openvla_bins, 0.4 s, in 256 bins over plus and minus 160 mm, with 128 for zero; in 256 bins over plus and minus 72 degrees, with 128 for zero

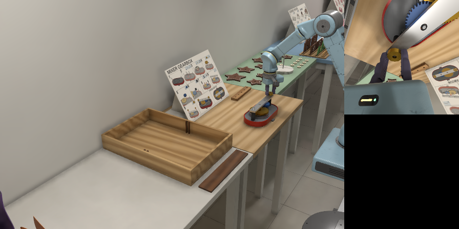R 505 -115 1818, 4 89 45, -94 19 -29, 29. Base. Camera 1702, -4 -89 -46

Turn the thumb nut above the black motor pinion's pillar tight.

130 124 136 132 203 167 70 128 128 128
